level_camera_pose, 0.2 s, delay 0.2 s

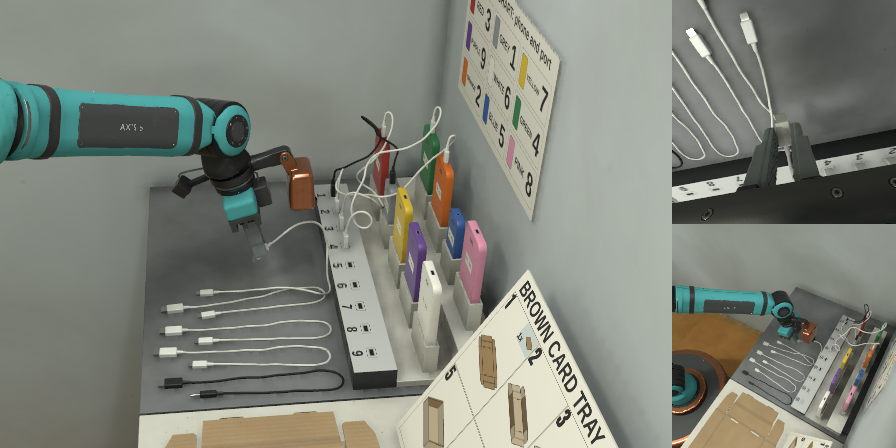R -93 893 1257, 28 96 4, -14 0 99, 15. Base. Camera 976, 2 56 83, 100 -3 0
R477723564528596504486500599015 B500500500

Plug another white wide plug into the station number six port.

R490719565557582508487500599000
